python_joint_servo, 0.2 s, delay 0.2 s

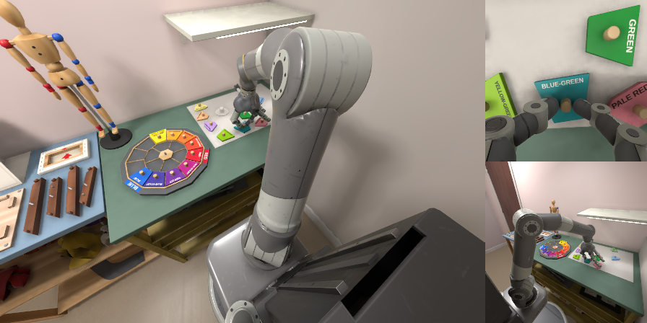R joints 54 13 31 105 -22 64 57, 540 -220 42, 17 -2 -99, -10 -100 0, 17, tips 0 -21 176, 30 124 157, 0 19 178, -30 121 161. Torso joints 514. Base. Camera 4 117 556, 52 -32 -79, -52 -85 0
arm.servo_j([0.941, 0.220, 0.547, 1.835, -0.380, 1.118, 0.989])
arm.gripper.move(0.017)
arm.move_thumb(0.000, -0.021, 0.176)
arm.move_index(0.030, 0.124, 0.157)
arm.move_middle(0.000, 0.019, 0.178)
arm.move_ring(-0.030, 0.121, 0.161)
torso.move(0.514)
base.move(0.000, 0.000, 0.000)

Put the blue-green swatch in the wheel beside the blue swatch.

arm.servo_j([0.939, 0.225, 0.545, 1.841, -0.379, 1.104, 0.995])
arm.gripper.move(0.000)
arm.move_thumb(0.000, -0.016, 0.175)
arm.move_index(0.030, 0.122, 0.159)
arm.move_middle(0.000, 0.010, 0.177)
arm.move_ring(-0.030, 0.122, 0.159)
